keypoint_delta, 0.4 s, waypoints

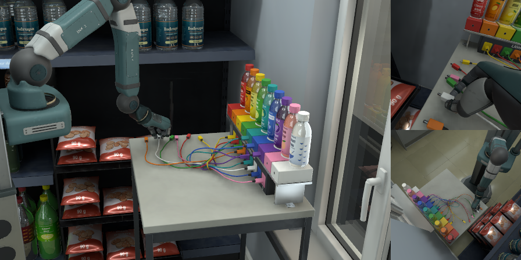R -126 727 1649, -8 87 48, 99 4 9, 1, tips 15 34 124, 16 57 125, 7 44 71. Base. Camera 752, 1 39 92, 100 -1 0

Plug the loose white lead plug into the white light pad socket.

R514433449509495512500497506t500507498i501492497m500500496 B500500500
